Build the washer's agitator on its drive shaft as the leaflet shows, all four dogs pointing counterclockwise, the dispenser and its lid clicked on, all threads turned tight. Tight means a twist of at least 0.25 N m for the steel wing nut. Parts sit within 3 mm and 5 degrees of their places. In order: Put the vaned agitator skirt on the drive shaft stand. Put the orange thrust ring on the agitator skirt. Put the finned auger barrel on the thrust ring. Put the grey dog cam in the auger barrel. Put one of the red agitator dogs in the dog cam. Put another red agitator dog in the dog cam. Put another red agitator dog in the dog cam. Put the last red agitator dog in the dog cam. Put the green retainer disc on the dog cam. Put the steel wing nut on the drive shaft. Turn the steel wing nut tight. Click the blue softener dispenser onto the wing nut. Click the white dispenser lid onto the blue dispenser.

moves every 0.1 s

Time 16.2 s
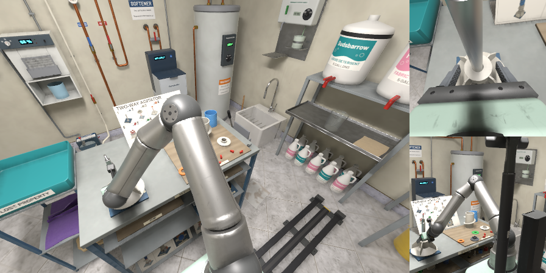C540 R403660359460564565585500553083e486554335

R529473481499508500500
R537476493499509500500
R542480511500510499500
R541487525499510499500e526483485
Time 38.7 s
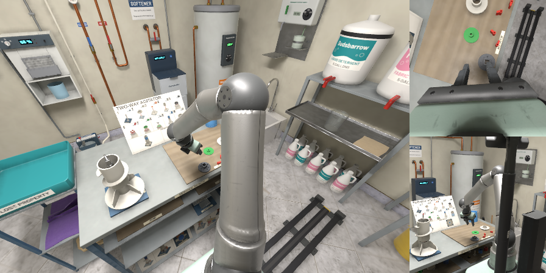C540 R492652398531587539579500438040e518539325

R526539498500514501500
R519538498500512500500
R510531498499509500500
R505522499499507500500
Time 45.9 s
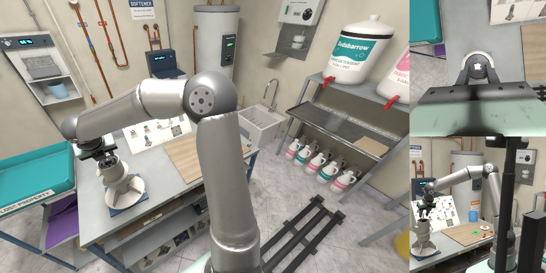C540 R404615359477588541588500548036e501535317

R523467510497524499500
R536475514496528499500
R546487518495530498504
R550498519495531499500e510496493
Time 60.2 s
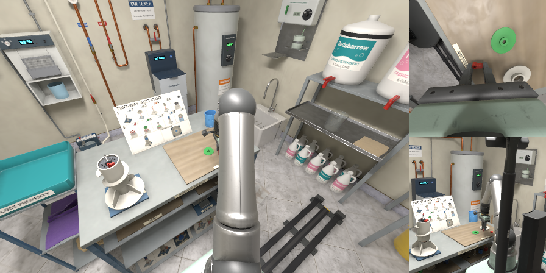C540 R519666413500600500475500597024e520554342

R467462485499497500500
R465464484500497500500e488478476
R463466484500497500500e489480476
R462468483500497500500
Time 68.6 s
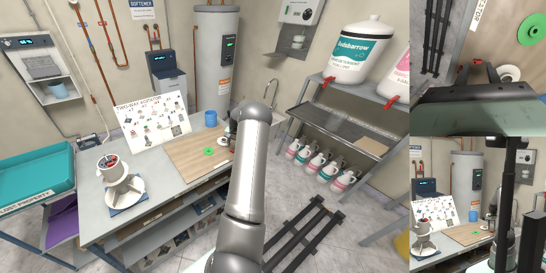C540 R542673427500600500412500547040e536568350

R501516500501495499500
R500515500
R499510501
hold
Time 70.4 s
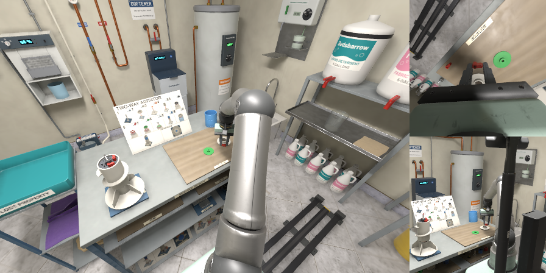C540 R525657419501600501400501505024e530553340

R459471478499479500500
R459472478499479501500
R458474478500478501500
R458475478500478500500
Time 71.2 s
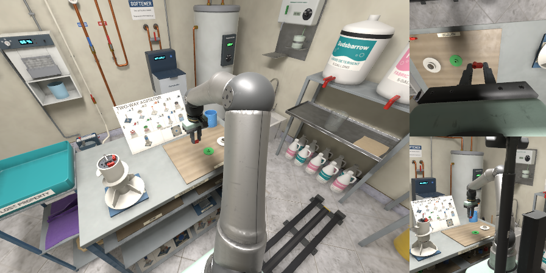C540 R487633399500600501419501441024e520537323

R455478477499478500500
R456479477499479500500e492494491
R456479477500479500500
R456480477500479500500
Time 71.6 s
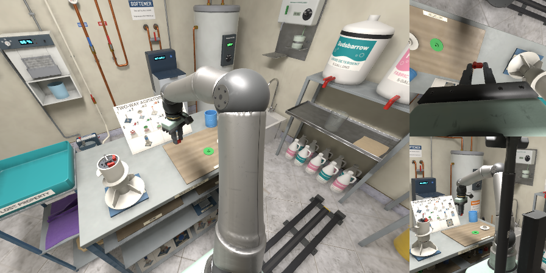C540 R467624389500600501443501418024e515534318

R455481477500479501500
R455482477500478501500
R455482476500478500500
R454483476500479500500
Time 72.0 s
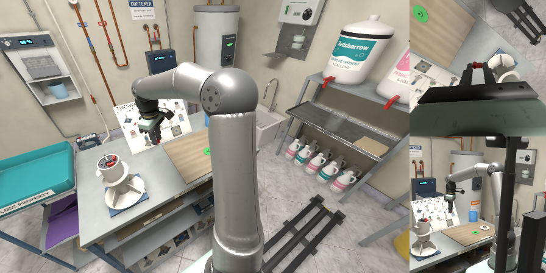C540 R446615378500600501474501403024e509534316

R454484476499479500500
R454485476499479500500e484508509
R453487476500479500500
R453489476500478500500
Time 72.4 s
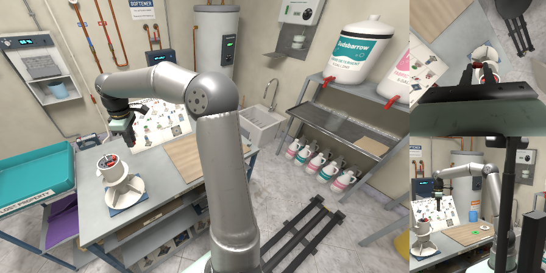C540 R425608368500600500507500400024e501537319

R452491475500478501500
R452495475500479501500
R454501476500479500500
R465516482500482500500
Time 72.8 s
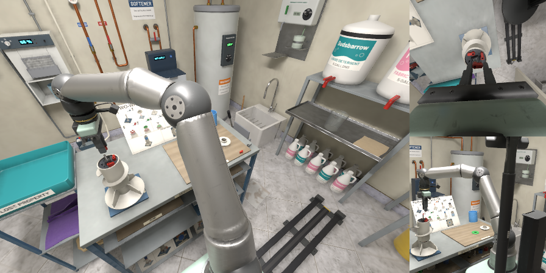C540 R404606357500600500540500408024e488543323

R479529489500487501500
R491529495500493501500
R497523499
R500512500
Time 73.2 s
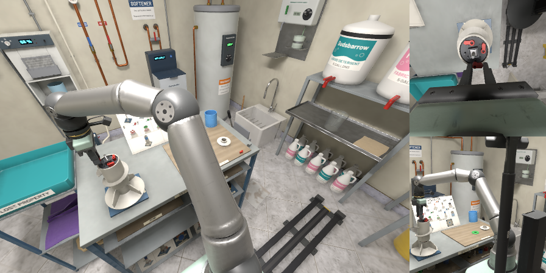C540 R398618354499600500551500414024e484546326

hold
R501500500
hold
hold
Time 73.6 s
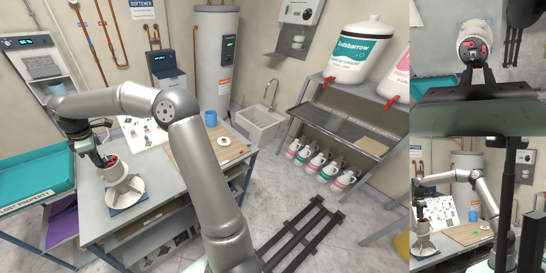C540 R398619354499600500551500414024e484546326

R500502500
R500504500501500500500e500502503
R500505500
R500505500
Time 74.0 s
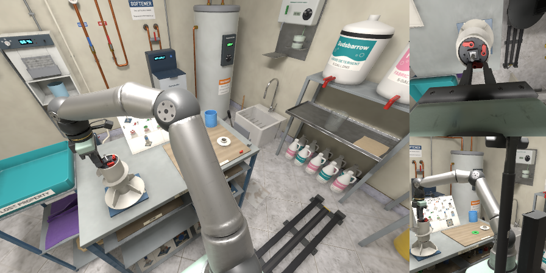C540 R398620354499600501551501414024e484547327

R500505500
R500506500
R500506500
R500505500500500500510
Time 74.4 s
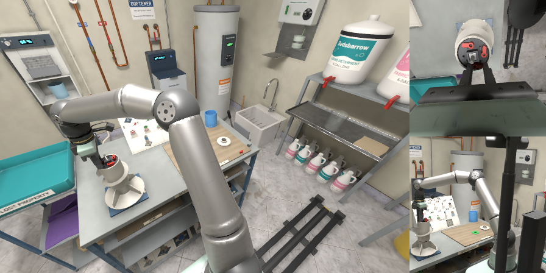C540 R398623354499600501551501414029e484547328

R500502500500500500505
hold
R500500500
hold
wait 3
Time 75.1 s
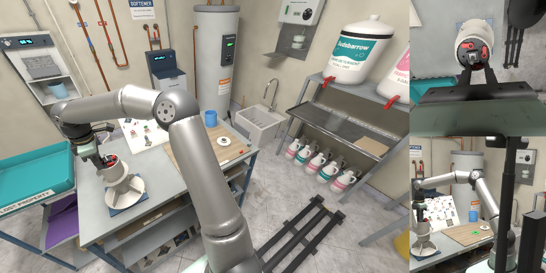C540 R398623354499600501551501414029e484548328

R500484500500501500500
R502469502500502500500
R514468512500505500500
R527477525500509500500
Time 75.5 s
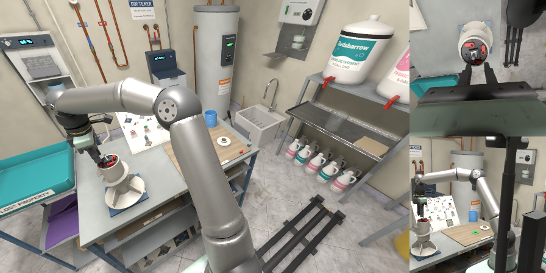C540 R399615355499600501549501413029e486545326

R536487531499511500500
R540496532500511499511
R542503532500511499500e525494503
R543506531500511500500e526496504
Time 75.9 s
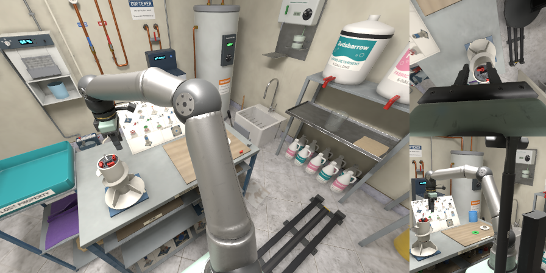C540 R416610368500600501534501406040e497541326

R543508531500511500500
R543510529500511500500
R543511528500511500500
R544511527500511500500
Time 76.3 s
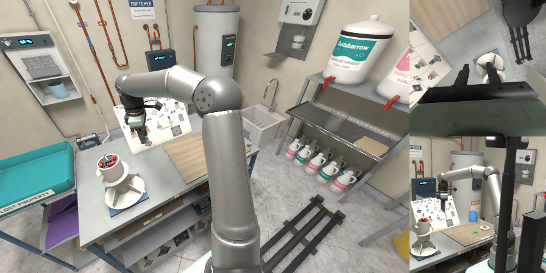C540 R438615383499600500515501401040e507540326

R544512526500511500500
R545513526500511500500
R545515525500511499500
R545515524500511499500
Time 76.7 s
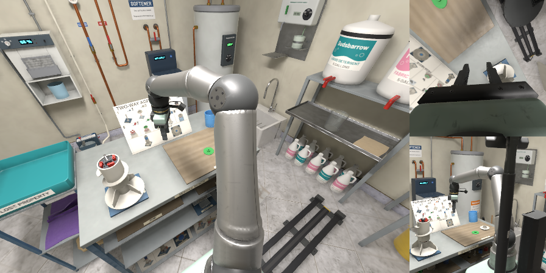C540 R458621394500600500498500400040e515540327

R545515523500511500500e519504506
R545516522500511500500e519505507
R546517521500511500500e517506506
R545517520500511500500e516507506
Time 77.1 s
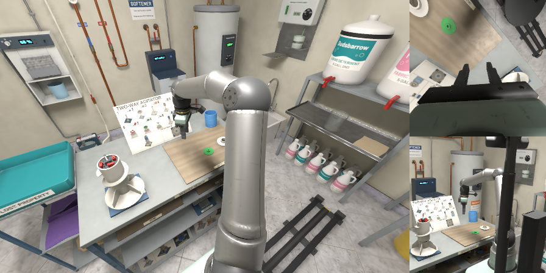C540 R479628404500600500480500402040e523542329

R546518519500511500500e516508507
R546519519500511499500e516508508
R546519518500511499500e517509509
R546519517500511500500e517510508
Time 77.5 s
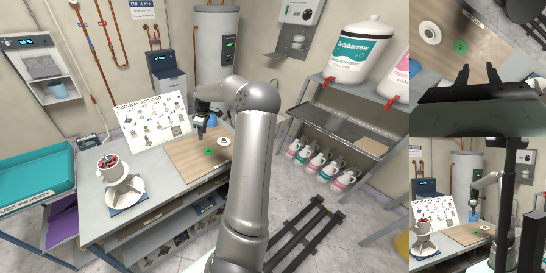C540 R500636412500600500464500407040e530546333

R546521515500511500500e517512508
R545521515501511500500
R546522514501511500500
R546523513500511500500
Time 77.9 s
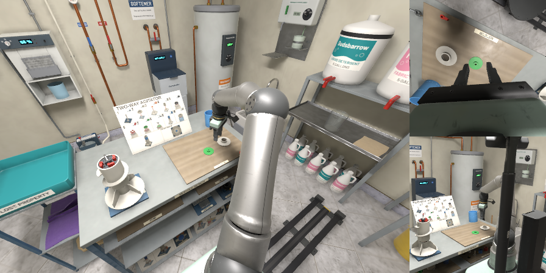C540 R520646419500600500448500414040e538552337

R545524512500511500500
R545525511500512499500
R545527509500512499500
R542529508500511500500
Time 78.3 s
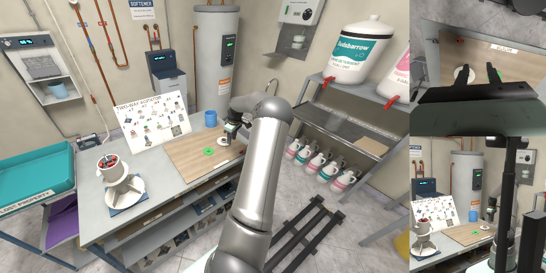C540 R541657423500600499434500425040e545560342

R538530507501510500500
R532530505501509500500
R521526503500507500500
R511520501500505500500
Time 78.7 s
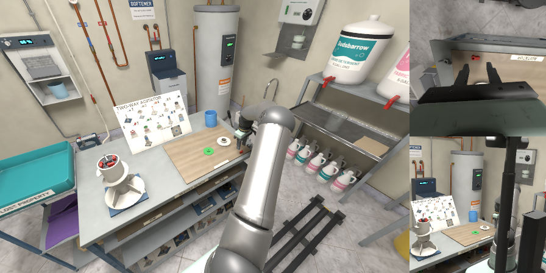C540 R555670426500600500424499435040e551569346

R503511500
hold
hold
hold
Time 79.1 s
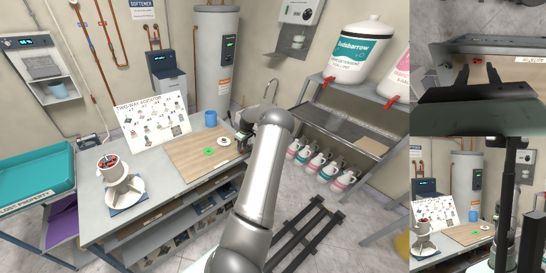C540 R556673426500600500423500437040e551571346

R500508500500501499500e502505502
R500516501
R500515501500501500500
R500510500
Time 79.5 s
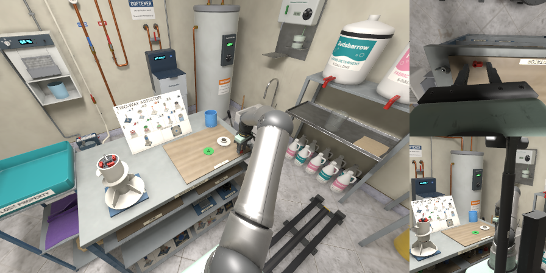C540 R556678426500600500422500438040e552573348

R500505500
hold
hold
R500500500500500500460
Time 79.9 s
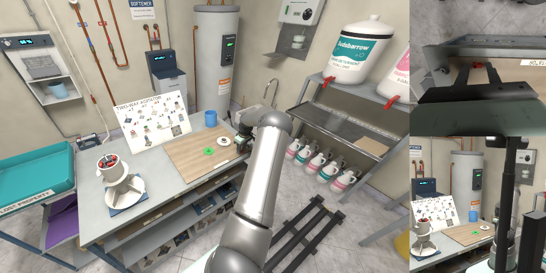C540 R556679426500600500422500438040e552574348

hold
hold
hold
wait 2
R496485498
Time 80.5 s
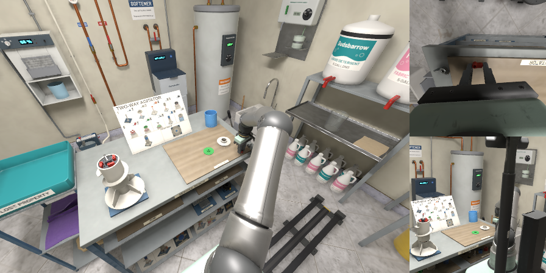C540 R556679425500600500422500438024e552574348

R490470496
R479464491500501500500
R469465488
R463466485500501500500
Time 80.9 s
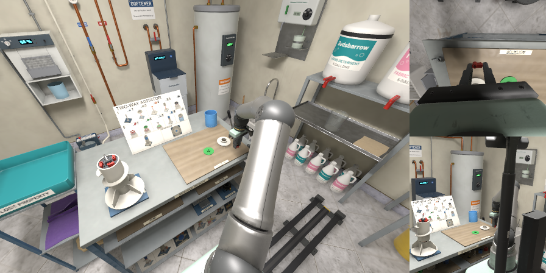C540 R547665422500600501421501439024e547562343

R461468483499501500500
R458471483499501500500
R458473483500502500500
R458474483e483479484
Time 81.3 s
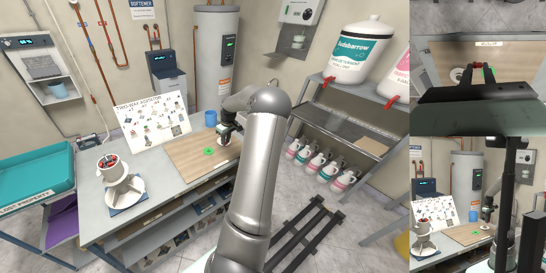C540 R526650414501600501420501441024e537550335

R457475483499501500500
R457476483499501500500
R455476482500501501500
R455477482500501501500
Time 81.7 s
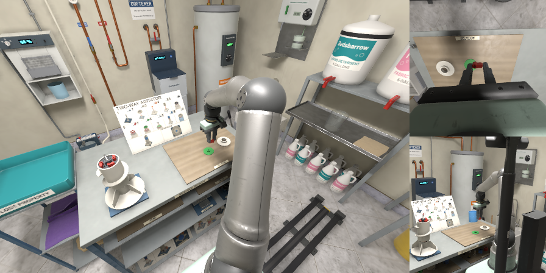C540 R506639406500600501419501442024e529542328

R456478483499501500500
R455479482499501500500
R455479482500502500500
R455479482
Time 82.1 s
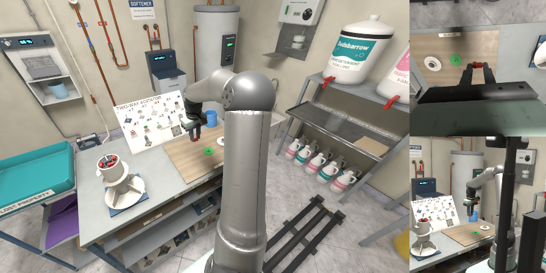C540 R488630399501600500417501444024e520537322

R455480482500501500500e486494491
R455481482
R454482482500501501500
R453482481
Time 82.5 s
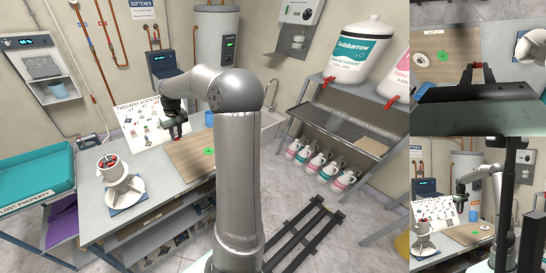C540 R465621390500600501416501445024e513535318

R454482481499501500500
R454483481499502500500
R453485481
R453485481500501500500
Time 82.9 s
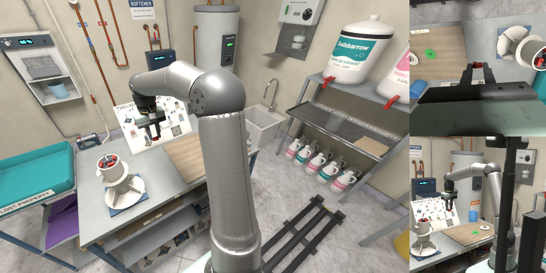C540 R444613382501600500415500447024e505535317

R453485482
R453486481500501500500e481507505
R452488481
R452490481500501501500
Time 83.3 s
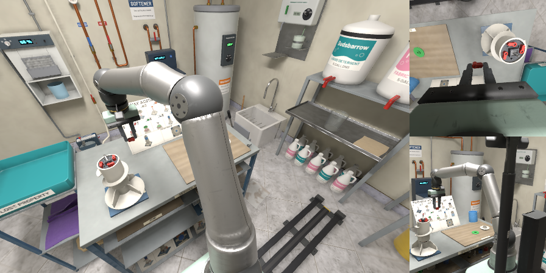C540 R425608375501600500415501448024e495538319

R451493480500502501500
R452497480
R453503482500501500500
R464517486
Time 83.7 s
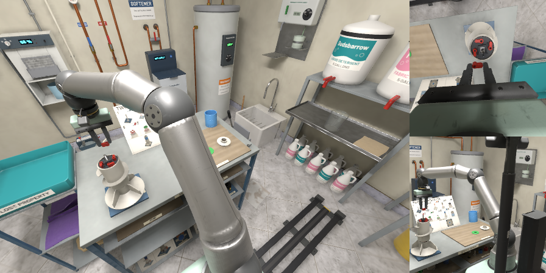C540 R402607365501600500413500450024e482544321

R478529491
R491529496
R498522499
R500512500
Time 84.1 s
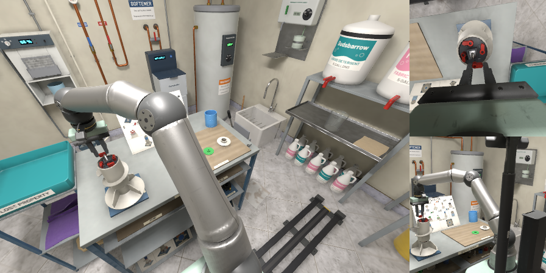C540 R398619364501600500413500450024e477547323

hold
hold
hold
R501501501500501500500
R501502501
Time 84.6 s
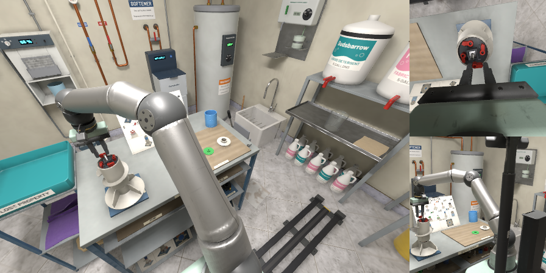C540 R398619364500600500413500451024e477547323

R501503501
R500505500501500500500
R500506500
R500505500
